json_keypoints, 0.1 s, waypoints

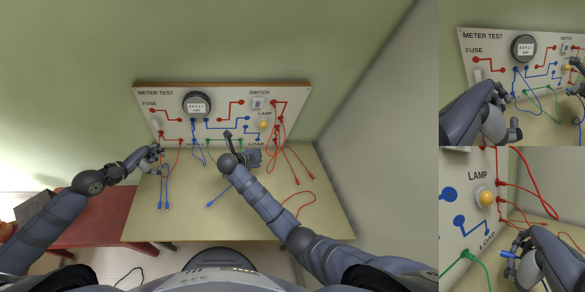R 550 -132 95, 57 -3 -82, 13 -98 12, 2, tips 18 34 106, 20 56 107, 6 45 63, -10 43 56, -22 42 51. L 450 203 192, 19 -67 -72, -97 0 -26, 17, tips 17 -24 107, 17 -69 108, 6 -43 74, -10 -40 66, -21 -39 60. Base. Head 0 52. Camera 126 1 694, 62 0 -78, 0 -100 0
{"right": {"points": [482.4, -129.0, 194.0, 548.9, -121.6, 93.8, 551.7, -142.8, 96.5], "thumb": [17.8, 34.3, 106.1], "index": [19.8, 56.3, 107.2], "middle": [6.3, 45.3, 62.8], "ring": [-10.0, 43.0, 55.7], "little": [-21.6, 41.6, 50.6]}, "left": {"points": [427.4, 283.1, 277.8, 432.5, 202.9, 186.8, 468.0, 202.8, 196.3], "thumb": [16.9, -24.4, 106.7], "index": [17.0, -68.9, 107.7], "middle": [6.4, -43.5, 73.9], "ring": [-9.9, -39.9, 66.5], "little": [-21.4, -38.8, 59.8]}, "base": [0.0, 0.0, 0.000], "head": [0.000, 0.901]}

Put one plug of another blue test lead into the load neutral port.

{"right": {"points": [505.0, -158.3, 171.6, 572.8, -158.8, 72.1, 573.4, -178.6, 74.6], "thumb": [18.3, 41.6, 102.2], "index": [20.4, 49.6, 103.4], "middle": [6.4, 44.6, 62.5], "ring": [-10.1, 43.2, 55.5], "little": [-21.2, 41.6, 50.5]}, "left": {"points": [428.4, 283.1, 277.2, 432.6, 202.0, 186.9, 468.5, 202.1, 196.1], "thumb": [17.2, -24.7, 106.7], "index": [16.9, -68.6, 107.7], "middle": [6.4, -43.5, 74.1], "ring": [-9.9, -39.9, 67.2], "little": [-20.5, -39.2, 59.3]}, "head": [-0.001, 0.901]}
